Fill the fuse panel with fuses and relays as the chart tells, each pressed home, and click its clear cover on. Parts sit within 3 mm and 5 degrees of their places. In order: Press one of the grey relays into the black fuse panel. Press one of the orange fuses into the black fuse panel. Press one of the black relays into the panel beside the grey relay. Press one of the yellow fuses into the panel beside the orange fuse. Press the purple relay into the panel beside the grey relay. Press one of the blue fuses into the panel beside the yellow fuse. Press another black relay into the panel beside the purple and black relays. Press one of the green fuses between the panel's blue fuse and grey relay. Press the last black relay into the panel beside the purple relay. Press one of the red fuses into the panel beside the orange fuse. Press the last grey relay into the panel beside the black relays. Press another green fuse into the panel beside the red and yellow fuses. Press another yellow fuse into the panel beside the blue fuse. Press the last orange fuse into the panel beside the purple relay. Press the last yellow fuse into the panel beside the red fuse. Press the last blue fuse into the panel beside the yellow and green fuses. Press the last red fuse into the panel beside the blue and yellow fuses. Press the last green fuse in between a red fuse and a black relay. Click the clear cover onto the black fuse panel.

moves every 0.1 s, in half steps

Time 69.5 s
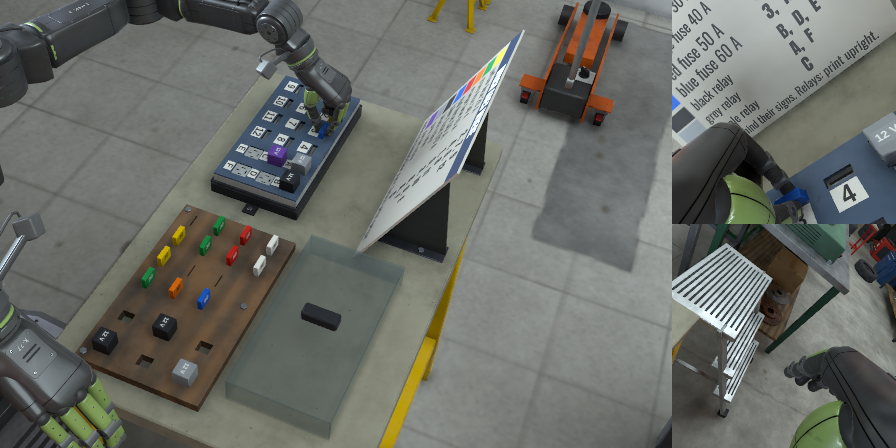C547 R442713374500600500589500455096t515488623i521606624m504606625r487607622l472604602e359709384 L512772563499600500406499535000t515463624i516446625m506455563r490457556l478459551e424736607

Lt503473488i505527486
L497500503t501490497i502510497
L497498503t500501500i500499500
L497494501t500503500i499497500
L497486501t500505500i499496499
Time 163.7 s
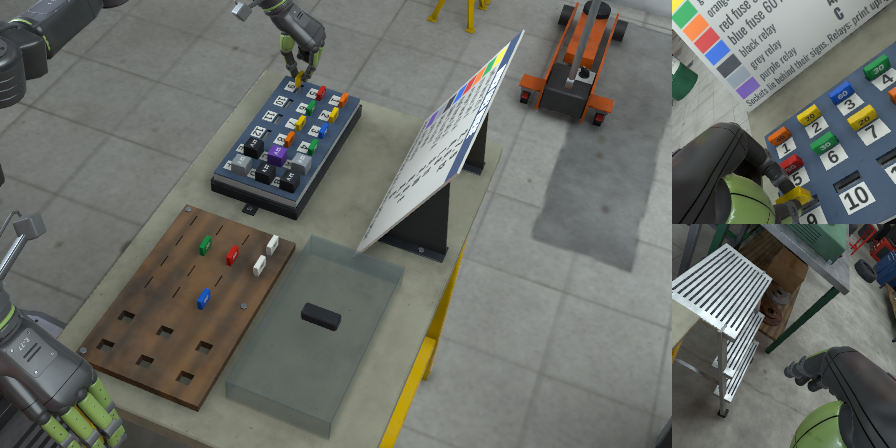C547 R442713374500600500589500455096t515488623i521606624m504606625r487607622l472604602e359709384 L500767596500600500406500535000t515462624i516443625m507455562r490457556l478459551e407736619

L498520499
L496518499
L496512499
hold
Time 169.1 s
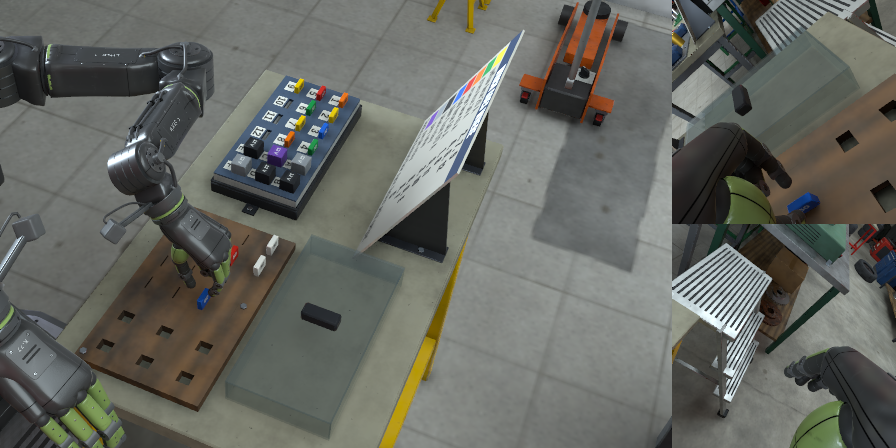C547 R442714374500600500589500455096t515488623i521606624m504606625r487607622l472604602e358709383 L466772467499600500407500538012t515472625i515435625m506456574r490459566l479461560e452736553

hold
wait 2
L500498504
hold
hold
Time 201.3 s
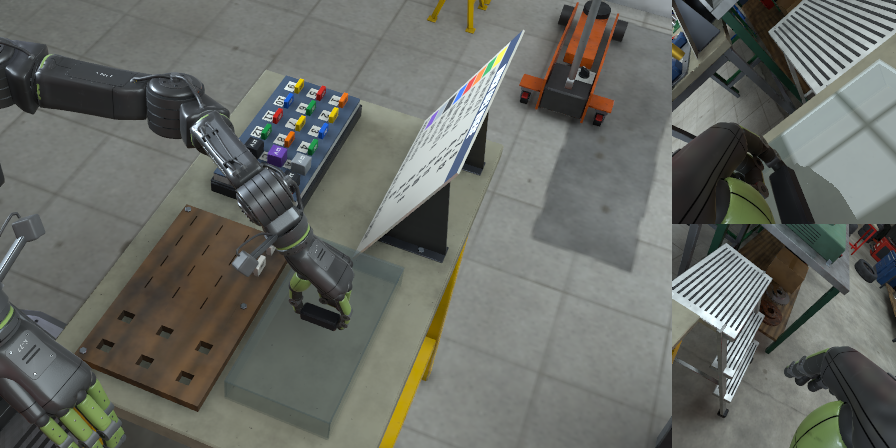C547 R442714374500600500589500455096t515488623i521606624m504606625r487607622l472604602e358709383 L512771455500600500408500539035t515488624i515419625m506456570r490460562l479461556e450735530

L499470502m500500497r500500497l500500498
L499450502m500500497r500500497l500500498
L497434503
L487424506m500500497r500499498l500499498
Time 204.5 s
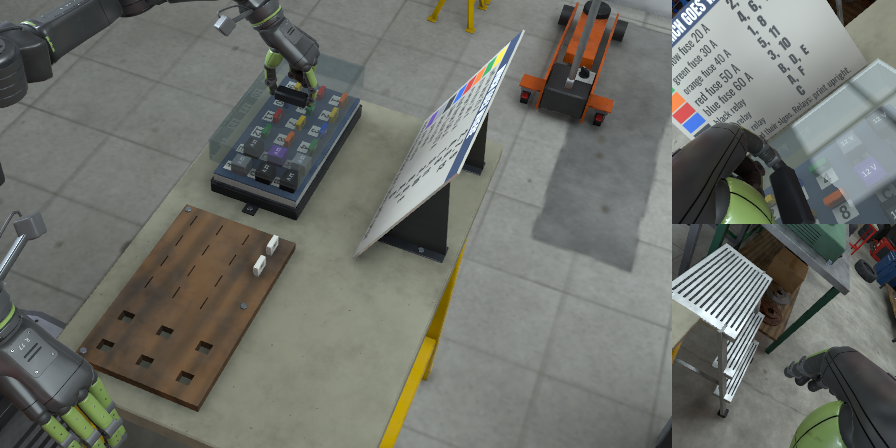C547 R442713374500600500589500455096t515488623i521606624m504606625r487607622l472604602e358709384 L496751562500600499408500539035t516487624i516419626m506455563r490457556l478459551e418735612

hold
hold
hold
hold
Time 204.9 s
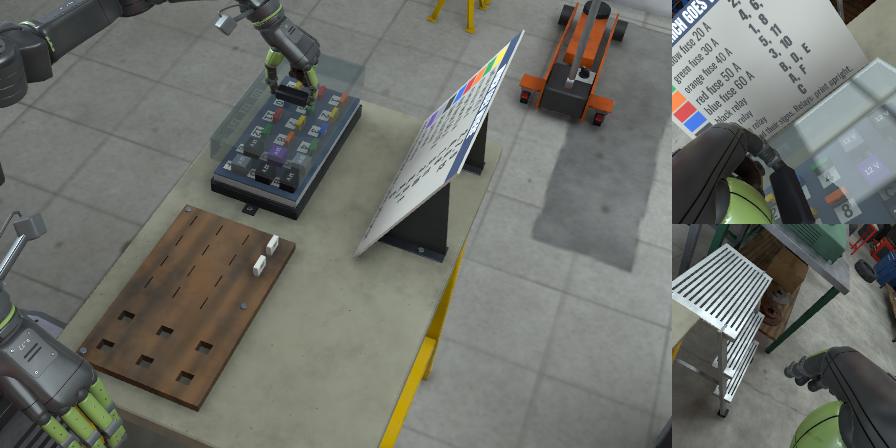C547 R442713374500600500589500455096t515488623i521606624m504606625r487607622l472604602e358709384 L497752563500600499408500539035t516487624i516419626m506455563r490457556l478459551e418735612

hold
L495494496
hold
hold
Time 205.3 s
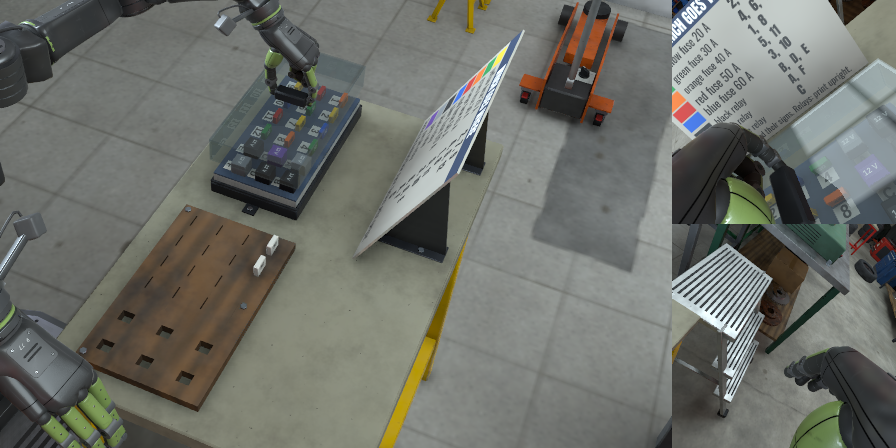C547 R442713374500600500589500455096t515488623i521606624m504606625r487607622l472604602e358709384 L496752562500600499408500539035t516487624i516419626m506455563r490457556l478459551e418735612

hold
L505504498504500506500
L512516496508500512500
L511524494506500511500e518496481
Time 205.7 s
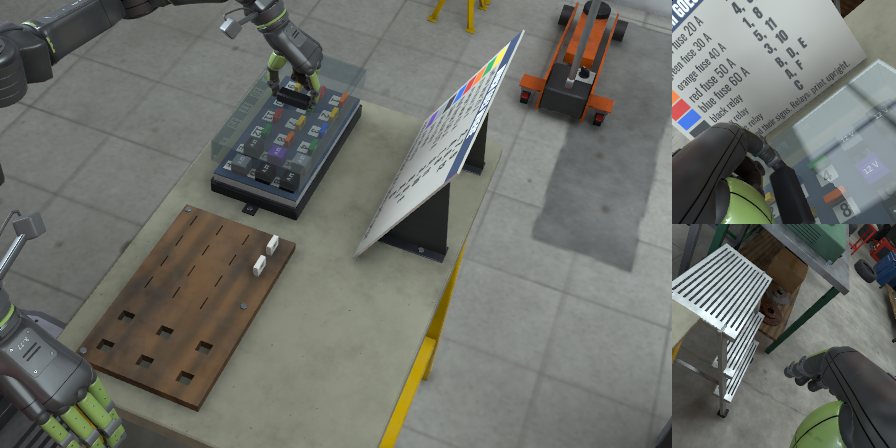C547 R442713374500600500589500455096t515488623i521606624m504606625r487607622l472604602e358709384 L498754562496600502408495539035t516487624i516419626m506455563r490457556l478459551e421735610

L506526496503500508500
L501520498503500503500
L496516499
L491506501
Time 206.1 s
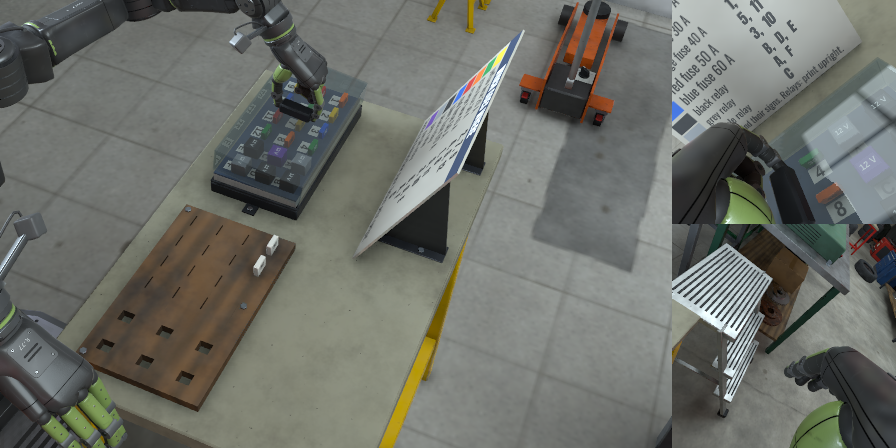C547 R442713374500600500589500455096t515488623i521606624m504606625r487607622l472604602e358709384 L499760562491600505408490539035t516487624i516419626m506455563r490457556l478459551e422735609

L485500505499500497500
L485502505497500492500
L488506504496500490500
L491510501495500491500
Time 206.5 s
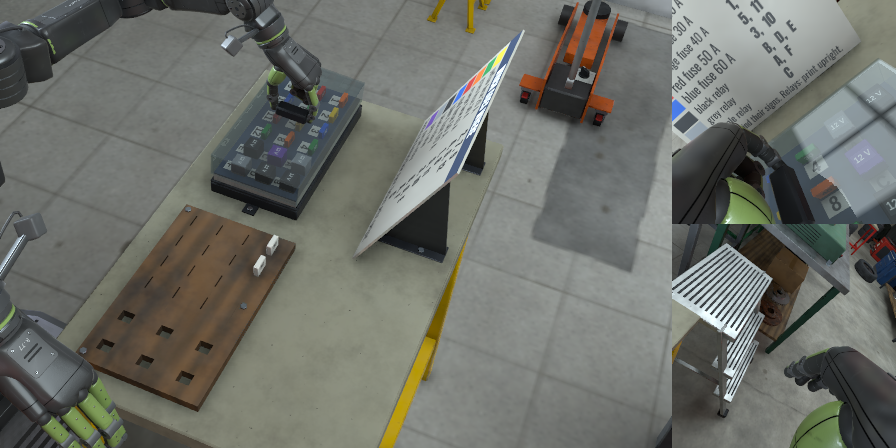C547 R442713374500600500589500455096t515488623i521606624m504606625r487607622l472604602e358709384 L497761563497600503408496539035t516487624i516418626m506455563r490457556l478459551e418736612

L494512500496500494500
L496508500
L498500499
hold
hold
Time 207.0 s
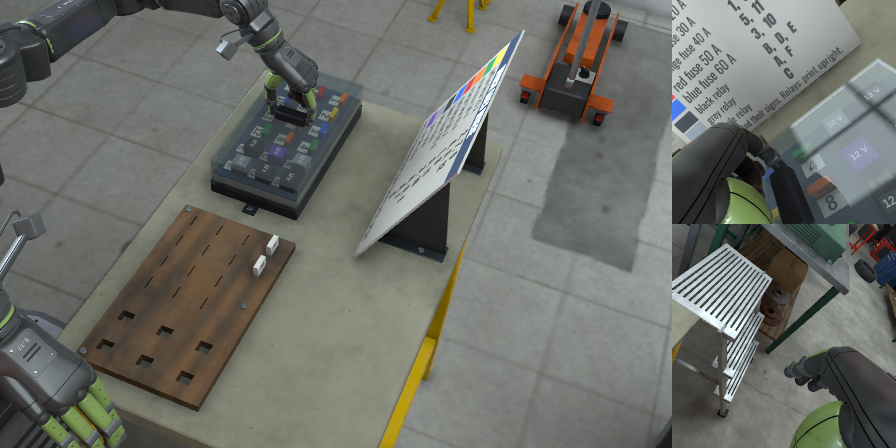C547 R442713374500600500589500455096t515488623i521606624m504606625r487607622l472604602e358709384 L497764563499600501408499539035t516487624i516418626m506455563r490457556l478459551e415736614

L498510499t502465491i503535491
L498520499t503456486i505544485
L497528501502500501500t504454485
L497536501i507544485
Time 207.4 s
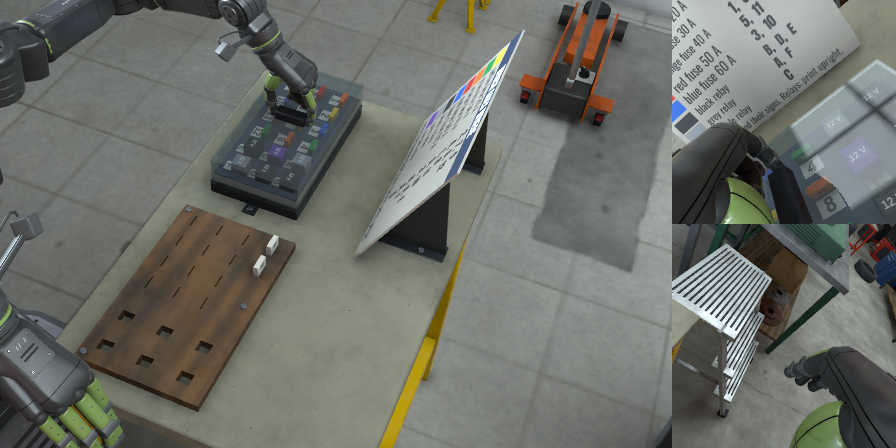C547 R441713374500600500589500455096t515488623i521606624m504606625r487607622l472604602e358709384 L497764562501600500408501539035t514487624i514419625m506455563r490457556l478459551e415736614

Lt505455485i507545485
L501532503i508545485
L501516503
L501502503
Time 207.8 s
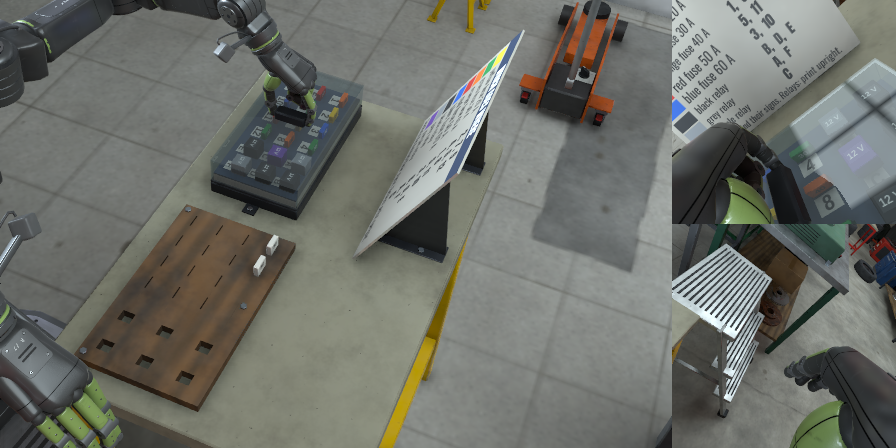C547 R441713374500600500589500455096t515488623i521606624m504606625r487607622l472604602e358709384 L496764562500600501408500539034t514485624i513417625m506455563r490457556l478459551e415736614

L502498501
hold
hold
Lt503465491i506535492
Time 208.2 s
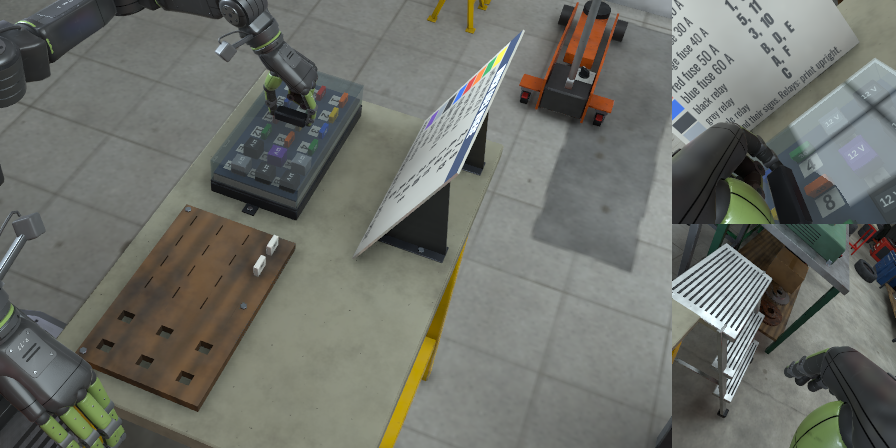C547 R442713374500600500589500455096t515488623i521606624m504606625r487607622l472604602e358709384 L496764562499600501408499539034t514486624i513418625m506455563r490457556l478459551e415736614

L502498501t501488499i502512499
L500492500t500501500i500499500
L500486500t499503500i498497500
L498466499t500504500i499495500
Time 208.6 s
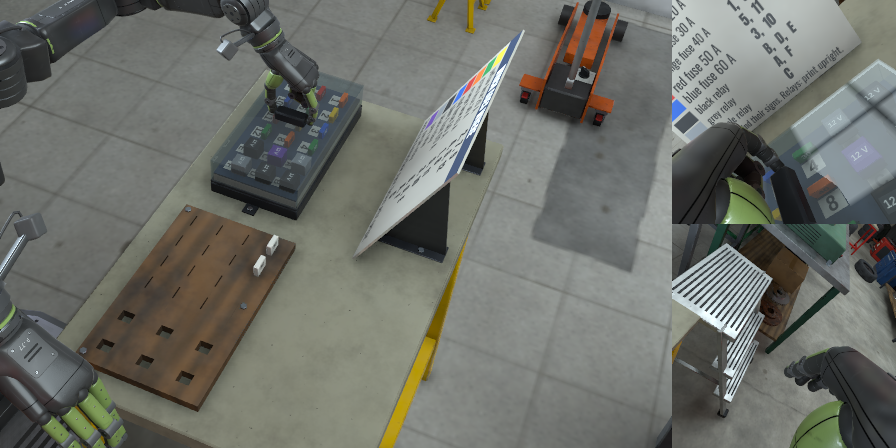C547 R442713374500600500589500455096t515488623i521606624m504606625r487607622l472604602e358709384 L497763563499600501408499539039t515490624i513416625m506455563r490457556l478459551e416736614

L496444500t500517499i500483500m500501505r500502504l500501502
L490428503t500518499i501485500m500501506r500501504l500502505
L481418505t500511500i501493500m500500506r500502507l500501504
L463414511t500502500i501501500m500500506
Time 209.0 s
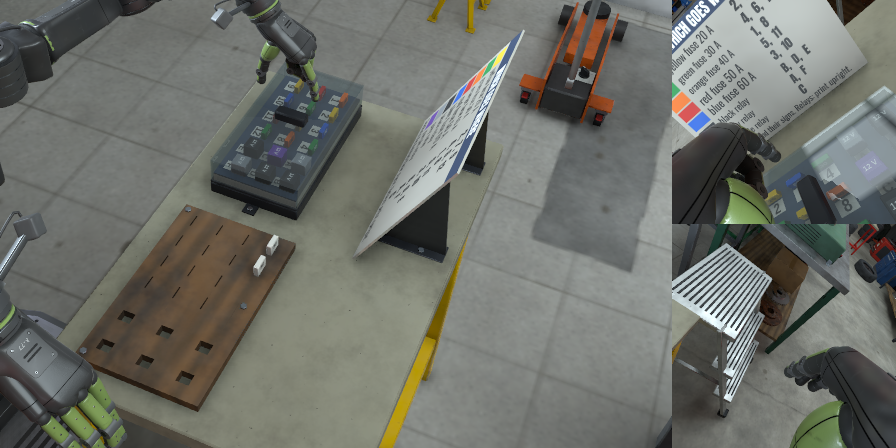C547 R442713374500600500589500455096t515488623i521606624m504606625r487607622l472604602e358709384 L494747564500600501408499539062t515506624i514402625m506456569r490459561l478460555e418735612

L449418520i501502500m500500506r500500504l500500502
L445432523t500498500r500500502
L449452518r500500502
L461468512l501500502
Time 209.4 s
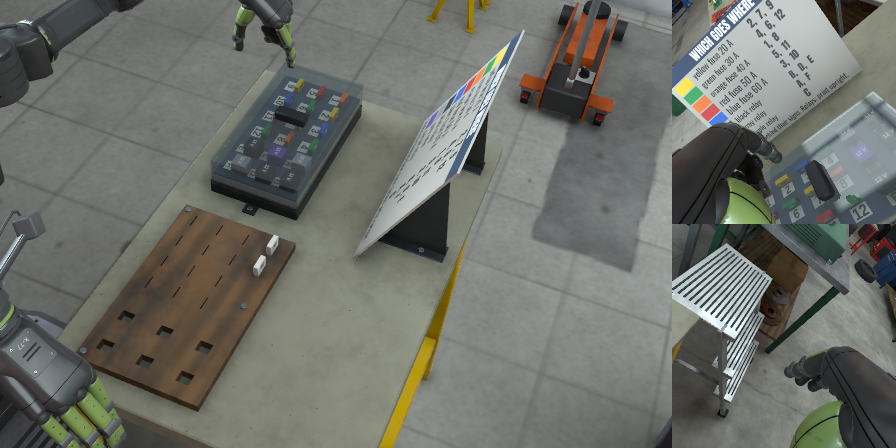C547 R442713374500600500589500455096t515488623i521606624m504606625r487607622l472604602e358709384 L483734568500600501408500539059t515504624i515403625m506456574r490459565l478460557e416733613

L473480508r500500502
L485488505
Ll500501501
hold
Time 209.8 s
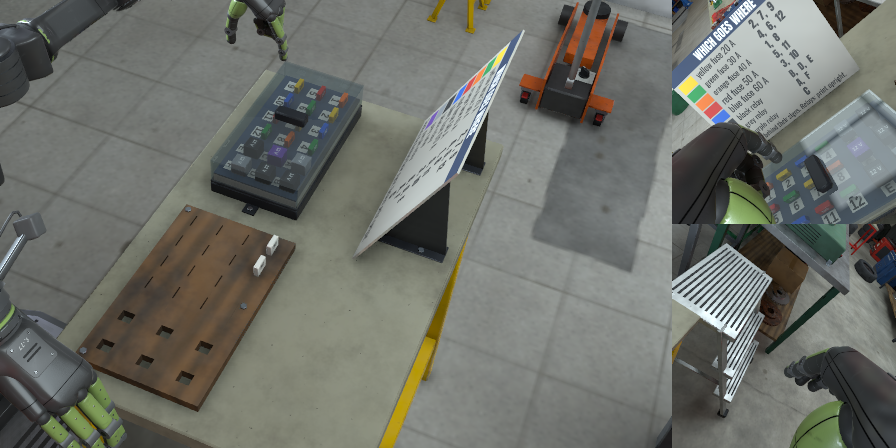C547 R442713374500600500589500455096t515488623i521606624m504606625r487607622l472604602e358709384 L481732569500600501408499539059t515503624i515403625m506456574r490459566l479461559e415733614

hold
hold
hold
hold
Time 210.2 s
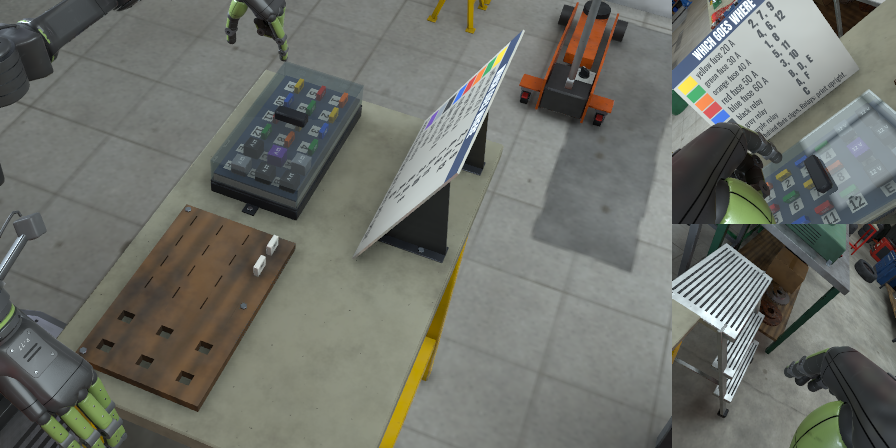C547 R442713374500600500589500455096t515488623i521606624m504606625r487607622l472604602e358709384 L481732569500600501408499539059t515503624i515403625m506456574r490459566l478461559e415733614

hold
hold
hold
hold
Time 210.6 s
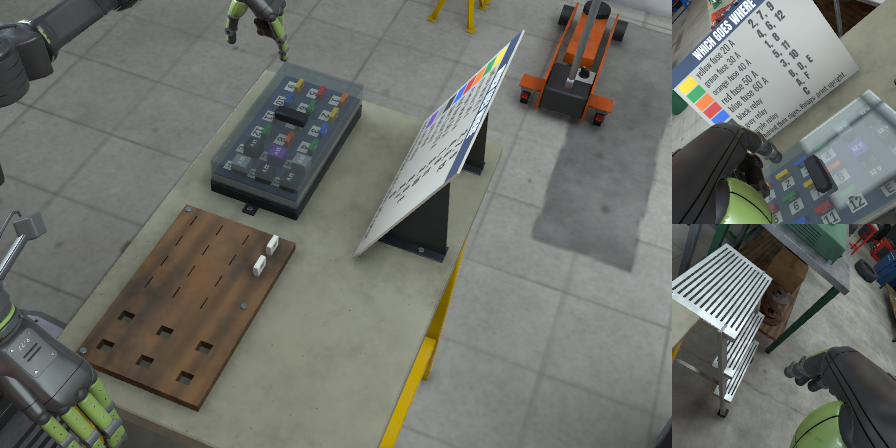C547 R442713374500600500589500455096t515488623i521606624m504606625r487607622l472604602e358709384 L481732569500600501408499539059t515503624i515403625m506456574r490459566l478461559e415733614

done
